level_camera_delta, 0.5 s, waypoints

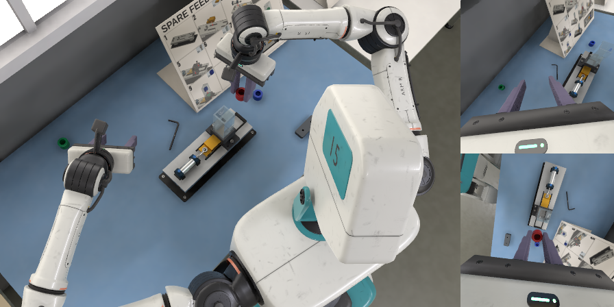R 68 952 560, 0 100 0, -81 0 59, 28. L -230 979 434, 3 77 64, 100 0 -5, 62. Base. Camera 1197, 4 92 38, 100 -4 0

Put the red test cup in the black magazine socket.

R457519471499514501472 L500500500500500500500 B500500500
